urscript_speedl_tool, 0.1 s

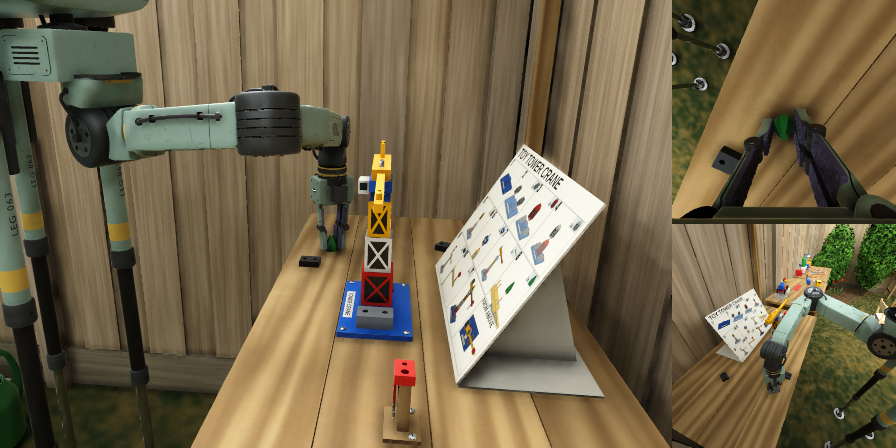R -5 409 1131, 0 100 0, 91 0 42, 26. Base. Camera 1173, 0 31 95, 100 -1 0

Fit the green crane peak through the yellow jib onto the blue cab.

speedl(in_tool([0.000, 0.000, -0.070, 0.00, 0.00, 0.00]), a=5)
rq_move(212)
set_base([0.000, 0.000, 0.00])
